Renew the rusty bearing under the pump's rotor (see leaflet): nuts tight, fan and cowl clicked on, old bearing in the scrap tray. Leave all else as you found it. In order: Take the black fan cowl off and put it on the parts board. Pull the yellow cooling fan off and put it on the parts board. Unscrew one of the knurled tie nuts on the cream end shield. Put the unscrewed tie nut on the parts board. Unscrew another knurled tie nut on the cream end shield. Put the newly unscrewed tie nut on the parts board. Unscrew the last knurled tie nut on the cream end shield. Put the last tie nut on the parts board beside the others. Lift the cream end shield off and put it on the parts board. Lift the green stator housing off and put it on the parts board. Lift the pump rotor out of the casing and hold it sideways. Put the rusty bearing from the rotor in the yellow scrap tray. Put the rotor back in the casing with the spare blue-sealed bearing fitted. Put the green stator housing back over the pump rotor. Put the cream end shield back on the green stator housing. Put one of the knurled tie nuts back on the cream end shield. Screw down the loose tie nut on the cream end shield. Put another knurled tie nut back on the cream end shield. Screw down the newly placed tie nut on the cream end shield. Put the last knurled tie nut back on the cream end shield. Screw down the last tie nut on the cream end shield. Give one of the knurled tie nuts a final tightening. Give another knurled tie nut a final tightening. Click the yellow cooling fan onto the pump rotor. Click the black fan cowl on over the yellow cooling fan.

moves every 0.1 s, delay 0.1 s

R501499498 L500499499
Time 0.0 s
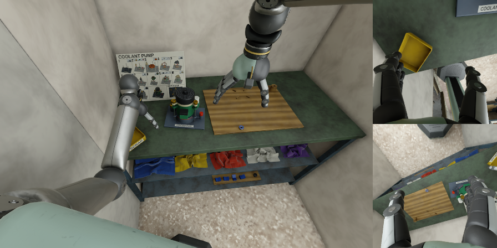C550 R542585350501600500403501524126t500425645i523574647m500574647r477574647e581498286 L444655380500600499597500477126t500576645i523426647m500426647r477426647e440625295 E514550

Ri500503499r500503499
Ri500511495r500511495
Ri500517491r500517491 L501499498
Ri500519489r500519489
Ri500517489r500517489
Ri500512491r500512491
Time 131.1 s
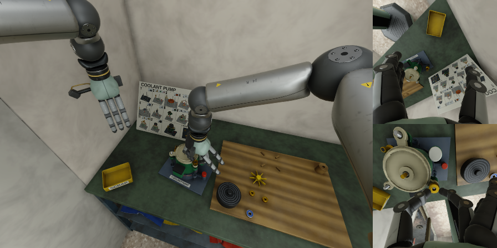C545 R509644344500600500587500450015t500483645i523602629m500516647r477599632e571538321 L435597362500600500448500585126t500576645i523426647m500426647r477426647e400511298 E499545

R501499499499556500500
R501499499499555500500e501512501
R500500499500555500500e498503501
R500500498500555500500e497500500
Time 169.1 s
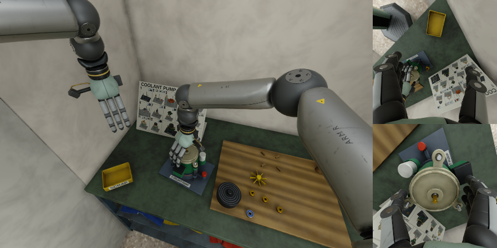C545 R500651359499600500426500433119t500431646i523568647m500568647r477567647e558549323 L435597362500600500448500585126t500576645i523426647m500426647r477426647e400510297 E499545

Rt500507499i500493499m500493499r500493499
Rt500509499i500491499m500491499r500490499
Rt500509499i500490499m500490499r500489499
Rt500507500i500489500m500489500r500489500
Rt500497500i500489500m500500501r500495500
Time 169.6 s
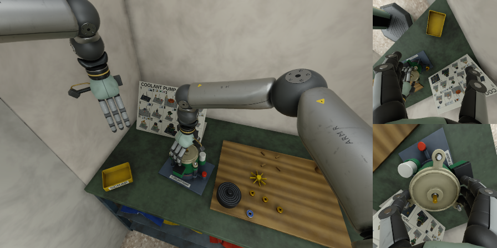C545 R500651359499600500426500433101t500440645i523558647m500558646r477556646e558549323 L435597362500600500448500585126t500576645i523426647m500426647r477426647e400510297 E499545

Rt500494500i500494500m500501500r500499500
Rt500507502m500494501r500495501
Rt500526501i500488500m500485500r500486500
Rt500542497i500480499m500477500r500478499
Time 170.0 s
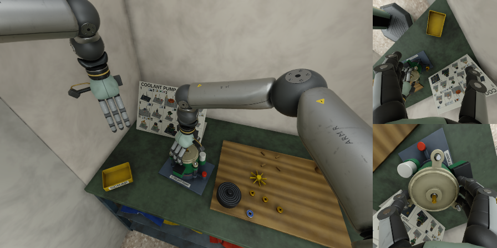C545 R500651359499600500426500433103t500437645i523551646m500557647r477552646e558549323 L435597362500600500448500585126t500576645i523426647m500426647r477426647e400510297 E499545

Rt500544496i500477499m500475500r500476499
Rt500545494i500474498m500472499r500473498
R501499498500500500500
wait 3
R501497499
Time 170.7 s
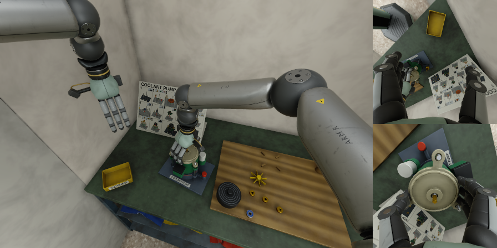C545 R500651359500600500426500432097t500441645i523550646m500555647r477551647e558549323 L435597362500600500448500585126t500576645i523426647m500426647r477426647e400510297 E499545

R501494499
R501492499
R502490499
R502489499
R502488499
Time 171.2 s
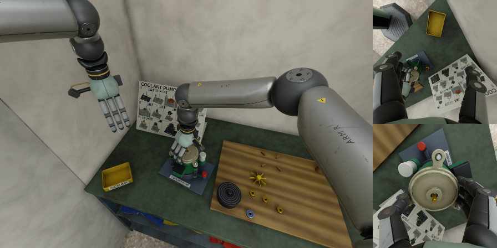C545 R500650358500600499426499432097t500441645i523550646m500555647r477551647e558548322 L435597362500600500448500585126t500576645i523426647m500426647r477426647e400510297 E499545

R502485499
R502485499
hold
R501497499
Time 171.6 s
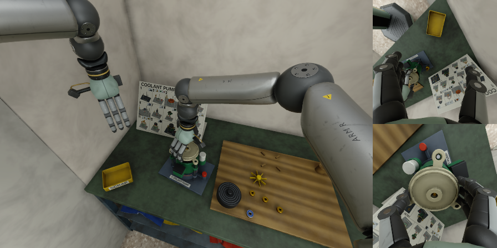C545 R500646359500600500426500432096t500441645i523550646m500555647r477550647e559546323 L435597362500600500448500585126t500576645i523426647m500426647r477426647e400510297 E499545

hold
hold
R501491498
R501483498
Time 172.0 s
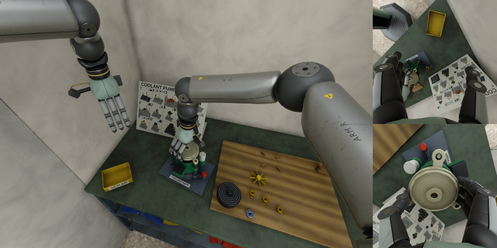C545 R500645359500600500426500433096t500441645i523550646m500555647r477550647e559546322 L435597362500600500448500585126t500576645i523426647m500426647r477426647e400510297 E499545

R504477499
R510476500500501500500
R524481505500504500500
R538489509500506500500
